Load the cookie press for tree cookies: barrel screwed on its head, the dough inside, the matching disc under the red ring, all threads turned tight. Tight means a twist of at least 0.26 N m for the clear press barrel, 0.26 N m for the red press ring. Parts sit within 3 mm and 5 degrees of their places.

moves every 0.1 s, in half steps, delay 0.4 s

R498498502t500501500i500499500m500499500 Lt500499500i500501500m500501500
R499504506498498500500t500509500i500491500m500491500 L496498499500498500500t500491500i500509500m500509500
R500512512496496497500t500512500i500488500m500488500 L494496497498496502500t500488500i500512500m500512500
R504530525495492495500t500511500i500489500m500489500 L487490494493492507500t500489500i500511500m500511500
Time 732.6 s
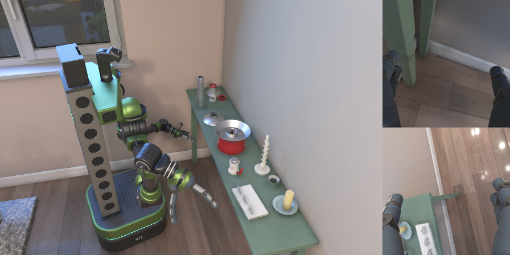C535 R502703415538582456408538492126t500425646i512574647m488574647e454744469 L491860721582554519536478409126t500575645i512426647m488426647e384811664

R506550537491486493500t500510499i500490499m500490499 L480486489490488511500t500489500i500511500m500511500
R512570553489480490500t500511500i500489500m500489500 L472482485488484514500t500489500i500511500m500511500
R514586563486476488500t500511500i500489500m500489500 L466480483485480516500t500489500i500511500m500511500
R517594570484474487500t500501500i500499500m500499500 L463476480483476518500t500489500i500511500m500511500
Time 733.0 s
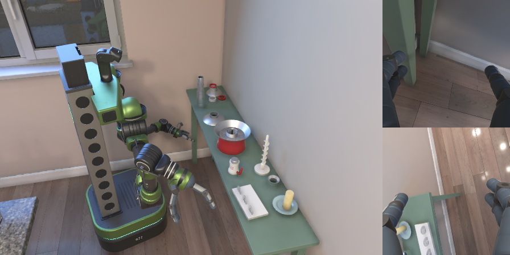C535 R502704416539581455408539491112t500435646i512563647m488563647e454745470 L490860721581555520538478410112t500565646i512436647m488436647e384811663

R517598572484472487500t500511500i500492500m500492500 L463476480481476519500t500497500i500503500m500503500
R517598574483472489500t500503500i500496500m500496500 L465474480481476519500t500484499i500512500m500512500
R517596574483472489500t500504500 L466472484483476520500t500498500i500502500m500502500
R519596572482474489500t500508500i500493500m500493500 L470472485483476520500t500485498i500513499m500513499
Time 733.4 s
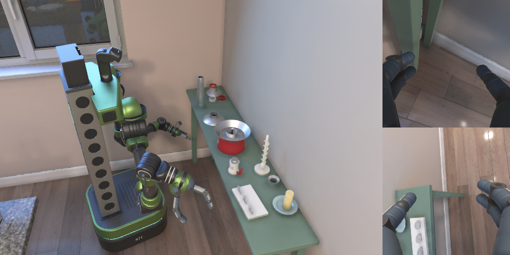C535 R505717425549574455413543477087t500447646i512551647m488551647e452760476 L485857718573564523549474417087t500552646i512449647m488449647e379812658

R519598572481474491500t500520498i500485499m500485499 L476470486483476520500t500504500i500498500m500498500
R517598572483474491500t500506500i500495500m500495500 L480470489481476519500t500504500
R517598572483474493500t500493500i500505500m500505500 L481468491481476519500i500495500m500495500
R517598572483474493500 L481468491483476520500
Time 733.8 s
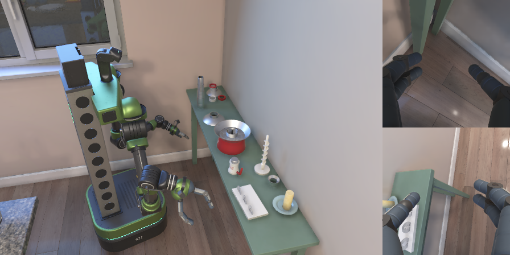C535 R508735438562566456422545458078t500452646i512547647m488547647e448781489 L479852715561575526564473428069t500543646i512457647m488457647e374812652

R519598572483476493500 L481468491483476520500
R519596572483476493500 L481468491483476520500
R519596572483476493500 L483468491481476519500
R519596572483476495500 L483468491480476521500
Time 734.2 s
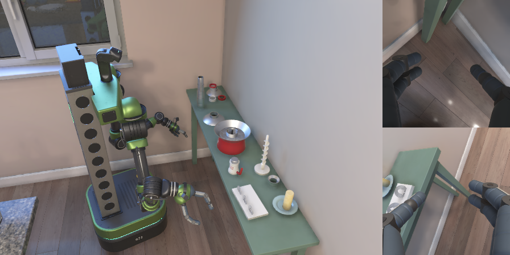C535 R512752451571557460432544441068t500458646i512542647m488542647e443797508 L475847712548584525577473442072t500545646i512456647m488456647e372812650

R519598572483476495500 L483468491480474521500
R518592568483478495500 L483470491483476520500
R517582559485480496500 L485474494485480516500
R511564546488484498500 L487478494488484512500
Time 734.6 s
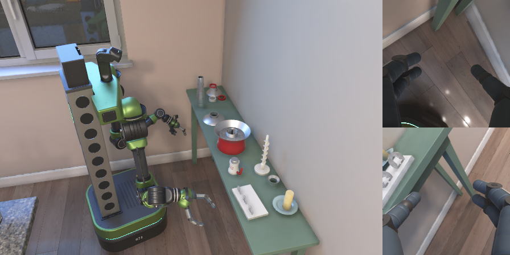C535 R516770464579550465443539427076t500453646i512546647m488546647e438807527 L471842711534592521587478457073t500545646i512456647m488456647e373812651

R507546533492488499500 L491486494490488511500
R503526521 L494490497
hold
R500502502
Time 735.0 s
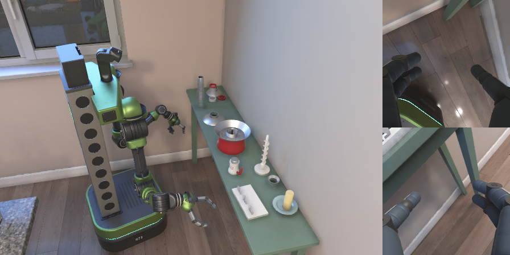C535 R519784475584545470453533418076t500453646i512546647m488546647e432811543 L469837709522596516594484470073t500545646i512456647m488456647e376812654

hold
hold
hold
hold
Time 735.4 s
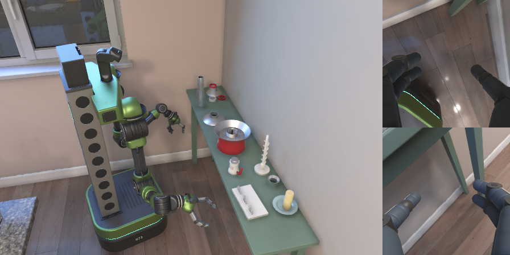C535 R520791480586543473458530414076t500453646i512546647m488546647e430811548 L468835708516598512596487476073t500545646i512456647m488456647e378812655

hold
R498496500
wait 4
R498494500 L498496500
R498488500e500490500 L498488500e500490500
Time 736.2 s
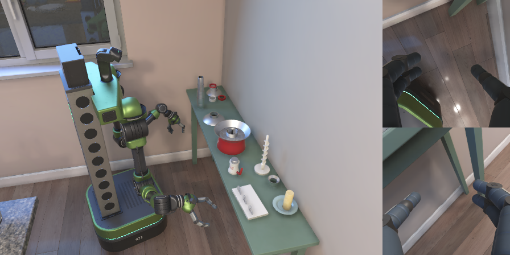C535 R520791480586543473458530414076t500453646i512546647m488546647e430811548 L468835708516598512596487476073t500545646i512456647m488456647e378812655

R498480500e500480502 L500480500e500480500
R498474502e500472502 L500472500e500470500
R498466502e500466502 L500466500e500466500
R498458500e500458502 L498458500e500458500
R498450500e500452500 L498452502e500452500
R498444500e500448498 L498444500e500450500
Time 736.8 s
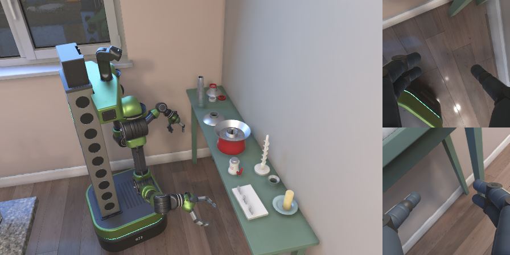C535 R520788480586543473458530414076t500453646i512546647m488546647e430810548 L468833708516598512596487476073t500545646i512456647m488456647e378810655

R498438500e503448496 L498438500e502450502
R498438500e503448496 L500440500e502450502
R498442500e500448498 L500444500e502450502
R498448500e500450500 L498448500e500450500
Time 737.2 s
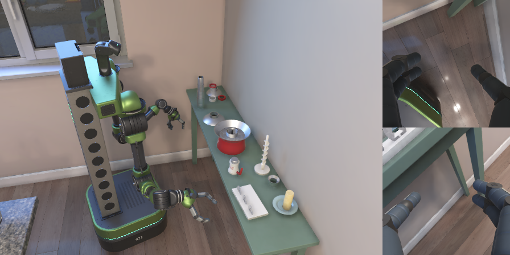C535 R520781480586543473458530414076t500453646i512546647m488546647e430803548 L468826708516598512596487476073t500545646i512456647m488456647e378803655

R498450500e500450500 L498450500e500450500
R498450500e500450500 L498450500e500450500
R498448502e500450500 L500448502e500450500
R498446502e500450500 L498446502e500450500
